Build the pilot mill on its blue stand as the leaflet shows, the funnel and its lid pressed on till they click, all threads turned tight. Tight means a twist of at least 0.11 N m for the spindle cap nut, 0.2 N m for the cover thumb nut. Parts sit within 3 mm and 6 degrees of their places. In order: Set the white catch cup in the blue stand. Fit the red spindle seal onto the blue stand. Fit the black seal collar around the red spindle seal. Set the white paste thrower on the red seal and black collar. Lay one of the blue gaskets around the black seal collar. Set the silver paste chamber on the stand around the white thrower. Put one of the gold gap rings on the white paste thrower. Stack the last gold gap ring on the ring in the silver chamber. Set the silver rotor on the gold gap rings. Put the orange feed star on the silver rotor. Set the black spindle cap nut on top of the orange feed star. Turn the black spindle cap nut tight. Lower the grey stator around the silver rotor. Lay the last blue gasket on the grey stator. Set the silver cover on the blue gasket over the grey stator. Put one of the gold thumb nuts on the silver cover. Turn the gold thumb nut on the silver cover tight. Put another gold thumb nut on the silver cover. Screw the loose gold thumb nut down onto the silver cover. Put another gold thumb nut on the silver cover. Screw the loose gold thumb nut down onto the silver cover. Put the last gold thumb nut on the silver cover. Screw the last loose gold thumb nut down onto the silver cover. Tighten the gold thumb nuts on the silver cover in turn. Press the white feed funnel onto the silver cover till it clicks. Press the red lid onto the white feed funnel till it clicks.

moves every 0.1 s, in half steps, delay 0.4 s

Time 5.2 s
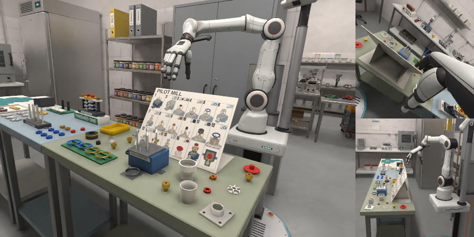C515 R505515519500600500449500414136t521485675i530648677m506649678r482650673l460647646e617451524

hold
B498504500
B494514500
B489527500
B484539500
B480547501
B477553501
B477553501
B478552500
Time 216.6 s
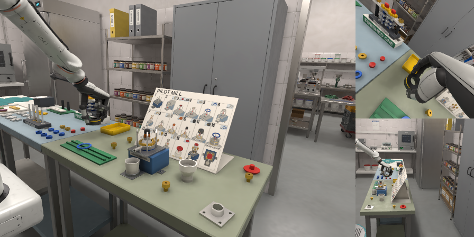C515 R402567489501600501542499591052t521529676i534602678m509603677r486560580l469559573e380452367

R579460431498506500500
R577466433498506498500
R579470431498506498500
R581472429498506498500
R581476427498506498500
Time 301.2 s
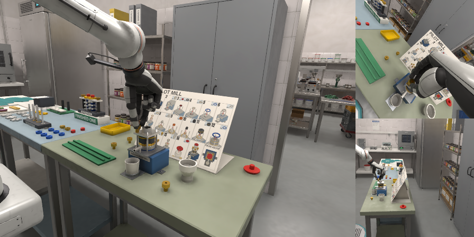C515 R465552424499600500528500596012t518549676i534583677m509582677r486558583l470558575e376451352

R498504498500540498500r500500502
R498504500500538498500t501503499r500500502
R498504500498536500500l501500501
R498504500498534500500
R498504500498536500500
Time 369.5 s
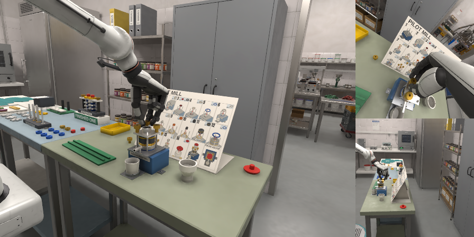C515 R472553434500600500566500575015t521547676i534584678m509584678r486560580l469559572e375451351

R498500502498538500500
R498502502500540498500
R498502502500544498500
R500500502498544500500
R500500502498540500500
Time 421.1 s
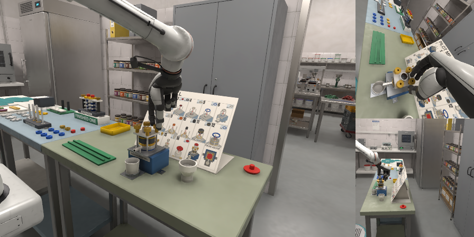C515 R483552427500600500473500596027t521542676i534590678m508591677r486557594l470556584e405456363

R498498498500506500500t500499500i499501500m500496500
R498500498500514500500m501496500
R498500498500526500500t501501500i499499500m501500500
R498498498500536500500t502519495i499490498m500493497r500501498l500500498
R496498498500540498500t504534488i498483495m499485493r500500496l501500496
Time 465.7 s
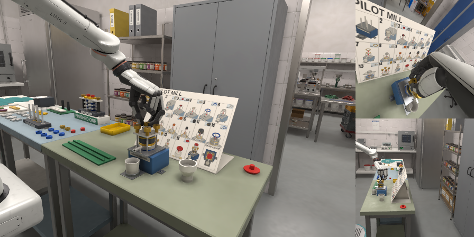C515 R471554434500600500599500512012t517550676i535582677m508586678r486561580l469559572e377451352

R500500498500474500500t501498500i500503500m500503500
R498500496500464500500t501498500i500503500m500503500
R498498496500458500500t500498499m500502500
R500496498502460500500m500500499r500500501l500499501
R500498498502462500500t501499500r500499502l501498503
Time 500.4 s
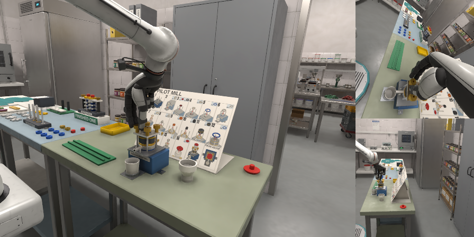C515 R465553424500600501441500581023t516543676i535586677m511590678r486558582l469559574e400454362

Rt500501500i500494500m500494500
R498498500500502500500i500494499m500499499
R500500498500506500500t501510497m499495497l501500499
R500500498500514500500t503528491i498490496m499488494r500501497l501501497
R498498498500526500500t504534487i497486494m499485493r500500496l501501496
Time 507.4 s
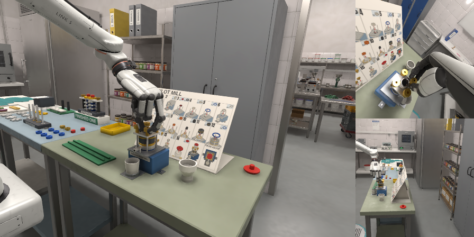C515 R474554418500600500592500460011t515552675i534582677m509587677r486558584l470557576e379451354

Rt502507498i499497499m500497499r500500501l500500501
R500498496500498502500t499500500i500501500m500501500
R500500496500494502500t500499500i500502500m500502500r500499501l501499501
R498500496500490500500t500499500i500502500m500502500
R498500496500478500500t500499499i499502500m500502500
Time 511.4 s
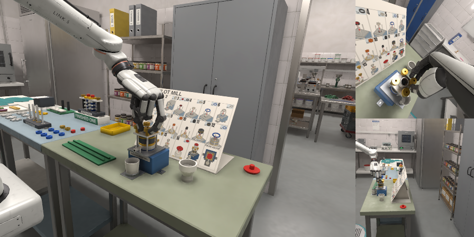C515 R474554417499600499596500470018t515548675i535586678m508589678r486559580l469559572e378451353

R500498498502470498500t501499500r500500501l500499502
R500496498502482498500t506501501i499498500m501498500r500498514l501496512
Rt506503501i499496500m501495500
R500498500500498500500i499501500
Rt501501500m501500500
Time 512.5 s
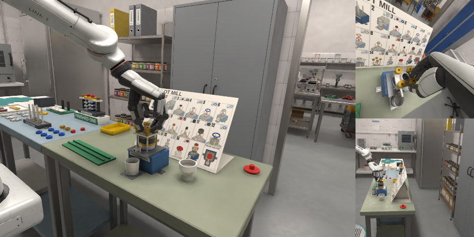C515 R474554417499600499597501524017t521548676i533587678m509587678r486557593l470555584e368452345

R500498500498542500500t507535485i496483494m499481491r499501496l500501497
R500498500498542500500t509539483i496481493m499480490r499501496l500501497
R500498498498540502500t510533486i497485494m500482491r500501496l500501497
R500498498498538502500t512530488i496487495m500483492r500501496l500501497
R500498498500534500500t513534486i496486494m500480491l500501497
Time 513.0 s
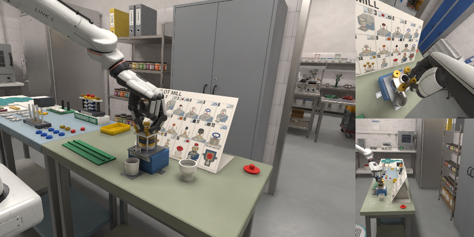C515 R474554417500600501600500498013t518550675i534584677m508586678r486557587l470557578e371452347

R500498496500520500500t515538483i495484493m499478489r499502498
hold
Rt516538483r499502499
Rt517538483i496483493r500502499
Rt513530488i497487495m498483492r500501500
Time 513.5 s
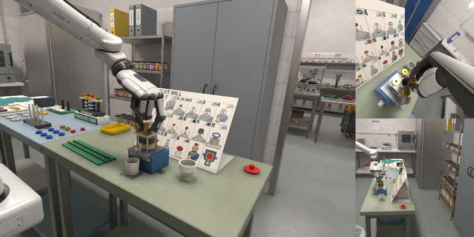C515 R474554418500600500593500462011t514551675i535582677m509587678r486558581l469559573e378451353

Rt504510497i499496499m499494498r500499500
R498496496t500499500i499501500m501500500
R498494496t500499500i499502500m501501500
Rt500499500i499501500m500502500
Rt500498500i500501500m500502500
Ri500501499m500502499
hold
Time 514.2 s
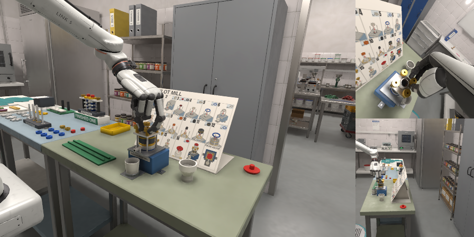C515 R474554417500600500591500460014t513550675i535583677m509588678r486560580l469559572e379451354

Rm500499500
R500496500
R500484500l499500500
R500472500500496500500t502496500i500502500m500501500r501499502l500499502
R498476504500486500500t505495501i499503501m500502500l500499504
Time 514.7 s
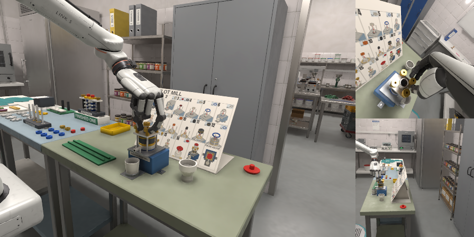C515 R474553417500600500591500459020t513547675i535587677m510590677r486560579l469559572e379451354

R496488512500474502500t506496501r501498508l502496506
R496496518500458500500t505498501i499502501r500499506l501498507
R496498524500448500500m499500500r499499504l501499503
R494498526500444500500r499499503l501500502
R496498526502442500500t501500500r499500503l501500502
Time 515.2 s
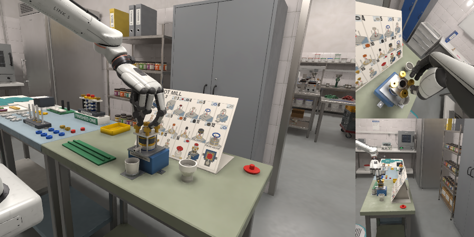C515 R474549418500600500593500464024t516544675i534589677m510590678r487559581l468558574e377451352

R496498524502442500500r500500503
R494498524504442500500r500500503l500500503
R496498524504448500500r500500503
R498498520502454498500r500500503l500500502
R498500520502456500500
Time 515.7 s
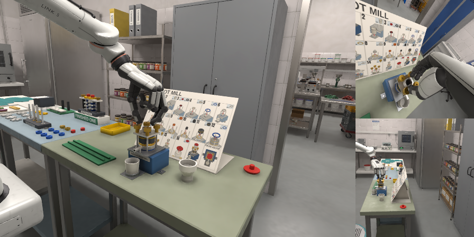C515 R473549425499600498599501511028t520542676i533591678m509591678r486557589l470556581e373451347

R498500518502458500500
R498502516504462500500
R498512512504474500500
R500522506502488502500
R498524502502496502500
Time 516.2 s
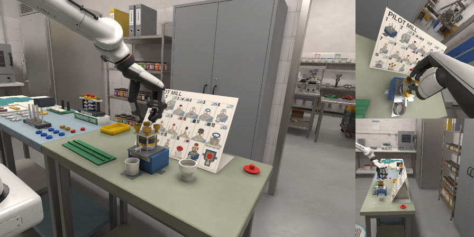C515 R472549431500600498583501556027t521542676i533591678m509591678r486557593l469556584e372451348

R498516500502498500500t500503500i500497500m500496500
R498508498t500504500i500495500m500495500
Rm500495500
Rt500503500i500495500m501500500
R500498498500502500500t500503500i500495500
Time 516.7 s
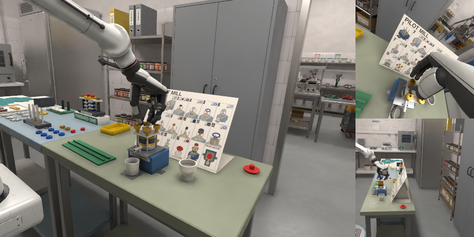C515 R471553434500600499569501572027t521542676i533591678m509591678r486557594l469556584e375451351

R500498498500508500500t500499500i500495500
R500500498500514500500t501509497i499495498m499493497r500500499
R498500498500524500500t503525491i498489495m499486494r500500496l501500497
R498500500500532500500t504538484i496482492m499481491l501501496
R498498500500536500500t505540483i496480492m499480491r500500496
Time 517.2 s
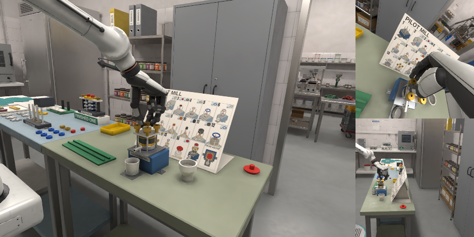C515 R471554434500600500569500572018t521546676i534585678m509588678r486557594l469556584e375451351

R500498498498538500500t506539483r500500496l501501497
R500498498498540500500r500500496l501501497
R500498498500542500500t509538483m498478490r500501496l500501497
R500498496500542500500t511538483i496483493r500501496l500501497
R500498496498540500500
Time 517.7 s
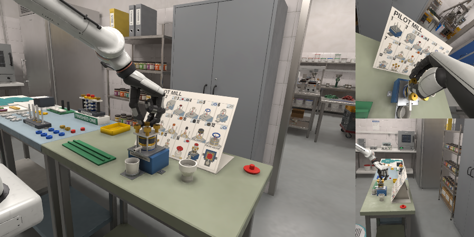C515 R471554434499600500585500553013t519550675i534582677m510587677r486557589l470557581e374451349

R502498496498532500500t514537484r499501496l500501497
hold
Rt517538484m499477489r499502498l500501497
hold
Rt519538483r500502499
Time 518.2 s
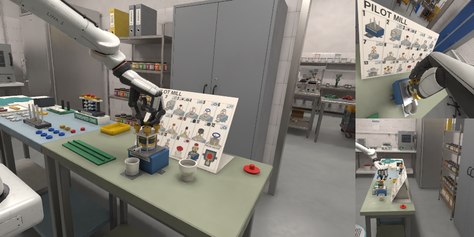C515 R471554434500600500598500518011t514551674i534580677m509588678r486558583l470558576e376451351

Rt511522493i498491497m499487495r500501499
R502496494t501502500i500499500m500499500r500499500l500500501
R502494494t500499500i500501500m500501500
Rt500499500i499502500m500501500
R500496494t501499499i499502499m500502499
R500496496500502500500t500499499i499501499m500503499
Rt500498499m500502500
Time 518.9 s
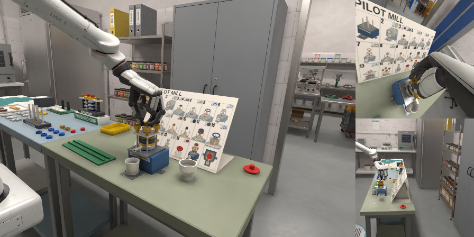C515 R471554435500600500599500512012t513550675i535580677m508588678r486560580l469560572e377451352

hold
Rt509497503i499503501m500499501r500498510l502496510
R500492498t509491503i500512501m500505500l501497508
R500478498t506486502i500520501m500512500
R506466494500498500500t501484500i500519500m500517499r500500503l500500502
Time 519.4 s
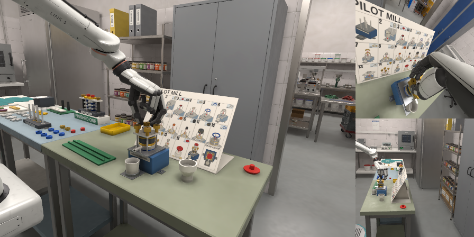C515 R471553434500600500599500511019t513547674i534585677m509591677r486559580l468560573e377451352

R516464486500494500500t500483500i500516500m500516500r500500503l500500502
R532472472500492500500i500508500r500500503l501500502
R555482459500488500500l501500502
R571492447500486500500l501499501
R579502441500484500500l500499501
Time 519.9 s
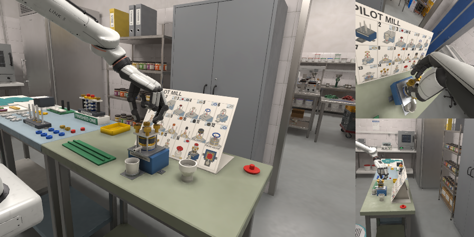C515 R472549434500600499599500512050t521532677i534604678m509603678r486557591l469556582e376451351

R579510441500484498500
R579520441500484498500
R573532443500484498500
R567546447502484496500
R557556455502486496500
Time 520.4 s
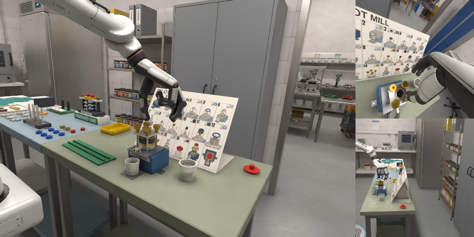C515 R487546423499600499597501524070t521521677i534612678m509612678r486557594l470555584e377451352

R540564469500488498500
R524562480500492498500
R510550490500496498500
R500532498500498498500
R498514500
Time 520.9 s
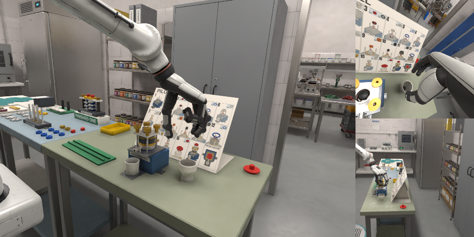C515 R507556408499600500592500539070t521521677i534612678m509612678r486557594l469555585e389452357

hold
hold
hold
hold
hold
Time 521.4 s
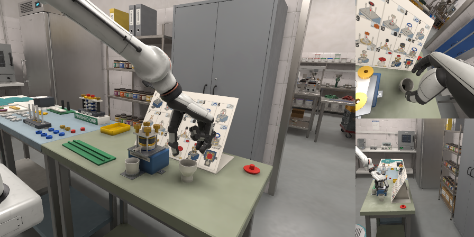C515 R510567406500600500590500543070t521521677i534612678m509612678r486557594l469555585e397453359

hold
R498510500
R498524500
R498536500
R500540500
R500538498
R498534498
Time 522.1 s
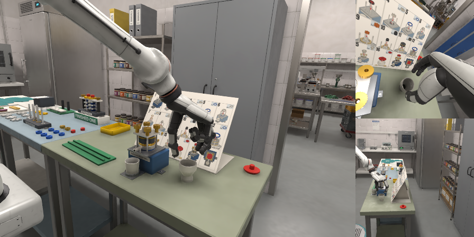C515 R510569406500600500590500543070t521521677i534612678m509612678r486557594l469555585e397453359

R498526500
R498514500
R498504500
hold
hold
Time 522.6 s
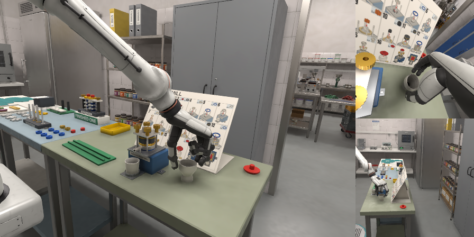C515 R510579406500600500590500543070t521521677i534612678m509612678r486557594l469555585e402455361

Rt500503500i500497500m500497500
Rt500505500i500495500m500495500
Rt500505500i500495500m500495500
Rt500505500i500495500m500495500
Rt500504500i500495500m500495500
Rt500504500i500495500m500495500
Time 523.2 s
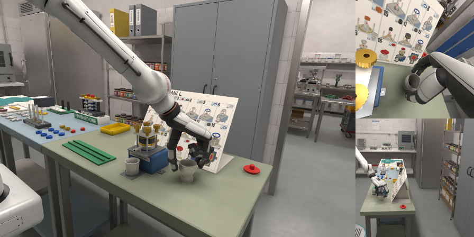C515 R510580406500600500590500543067t521522677i534610678m509611678r486557594l469555585e404455361

Rt500499500i500495500m501500500
Rt500504499i500499499m500499499
Rt501512498i499496499m500495498r500501497l501501498
Rt502519497i499493499m500492498r500500496l501501496
Rt501519497i499491499m500491498r500500496
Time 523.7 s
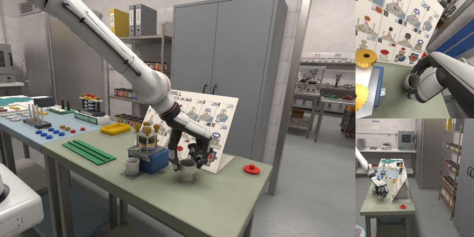C515 R510580406500600500590500543055t521527677i534603678m509604678r486557594l469555585e404455361

Rt501519497i499490499m500490498r500500496l501501496
Ri499490498r500500496l501501497
Rr500501496l501501497
Rt501519496r500501496l500501497
R500498498
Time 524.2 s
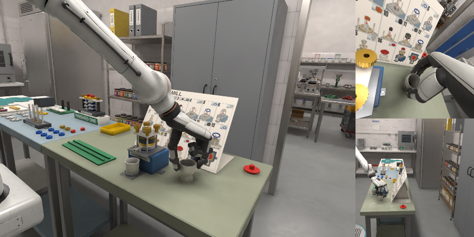C515 R510580406500600500590500543052t522529677i534602678m509603678r486557589l470556581e404455361

R500488498r500501496l500501497
R498476500
R498458500500494500500r499501497l500501497
R496440500500488500500
R492420502500484500500r499502499
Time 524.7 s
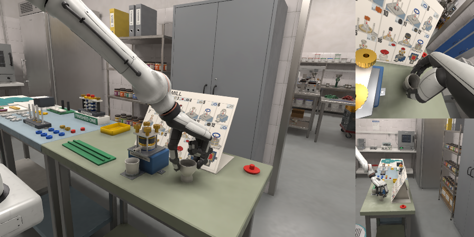C515 R510580406500600500590500543052t521529677i534602678m509603678r486558584l470558576e404455361

R486406506500480500500
R476402512500478500500
R466402517500478502500r500502499
R456408523500478502500
R446418529500476502500
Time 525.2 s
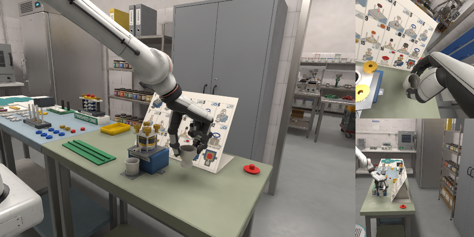C515 R509565406501600500586499552052t521529677i534602678m509603678r486559580l469559572e397453359

R433432535500476502500
R423442541500478502500
R415458545502478502500
R415474545502478502500
R423494541500480504500
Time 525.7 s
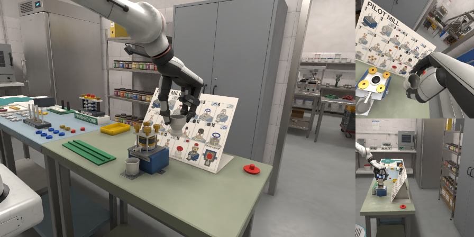C515 R498541412501600500573499569052t521529677i534602678m509603678r486561579l469559572e384451355

R439510533500486504500
R460522523502492502500
R478524512
R492516504
hold
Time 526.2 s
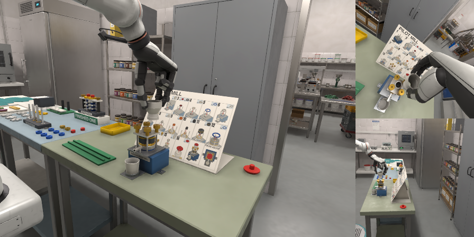C515 R477533423501600500558499581052t521529677i534602678m509603678r486561579l469559572e371451349

R500500500500500502500
hold
hold
hold
hold
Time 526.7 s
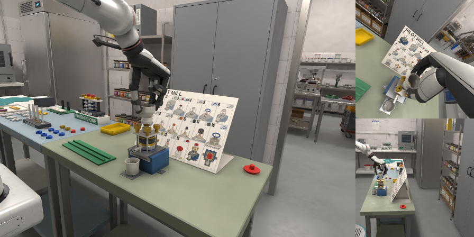C515 R473537426501600501556499583052t521529677i534602678m509603678r486561579l469559572e369452348

R500504500
R502508500
R502514498
R500518498
R498520500
R498520500
R500516498
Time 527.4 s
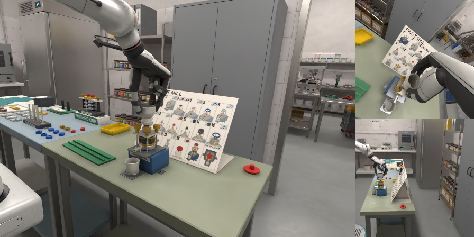C515 R473538426500600501556500583052t521529677i534602678m509603678r486561579l469559572e370452349

R500512498
R500506500
hold
hold
R500514500t502530493i498486497m499486496l500500501
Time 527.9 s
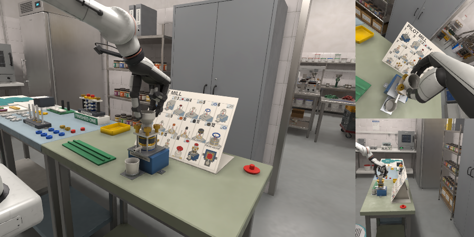C515 R473544426500600500556500583052t521529677i534602678m509603678r486561579l469559572e371451349

R500522500t503540489i498481495m499482494
R500528498m499482494
R500534498l501500500
Rt503540489
R500532500
hold
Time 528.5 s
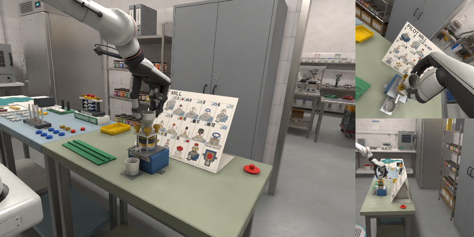C515 R473544426501600501557499582051t521529676i534601678m509602677r486561579l469559573e371451349

hold
R498520500
R498512498
R500502498
R500496498
R500494500
hold
